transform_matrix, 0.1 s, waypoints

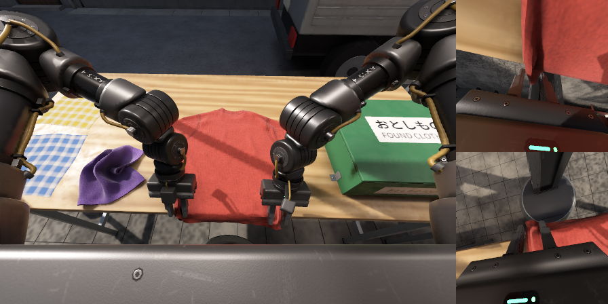R 230 -138 827, -47 2 -88, 4 100 0, 30. L 250 141 826, -45 1 -89, -3 -100 0, 30. Base. Head 0 56. Camera 121 0 1319, 56 0 -83, 0 -100 0
right matrix: -0.884 0.040 -0.466 0.230 0.036 0.999 0.018 -0.138 0.466 -0.001 -0.885 0.827; gripper: 0.030
left matrix: 0.891 -0.033 -0.453 0.250 -0.030 -0.999 0.014 0.141 -0.453 0.001 -0.892 0.826; gripper: 0.030
base: 0.000 0.000 0.000
head: -0.001 0.975

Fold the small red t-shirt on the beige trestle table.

right matrix: -0.884 0.040 -0.465 0.229 0.036 0.999 0.017 -0.138 0.466 -0.001 -0.885 0.827
left matrix: 0.897 -0.033 -0.441 0.250 -0.030 -0.999 0.014 0.141 -0.441 0.001 -0.897 0.826
head: -0.001 0.960
